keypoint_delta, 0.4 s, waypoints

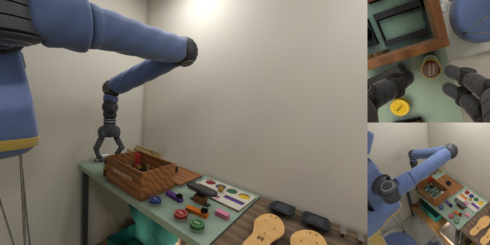R -374 323 989, 0 100 0, -87 0 -48, 45, tips 0 -35 177, 15 33 178, -15 33 178. Base. Camera 421, 1 11 99, 100 -7 0

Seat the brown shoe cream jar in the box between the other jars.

R498546497505501502497501498t500500500i500500500m500500500 B500500500
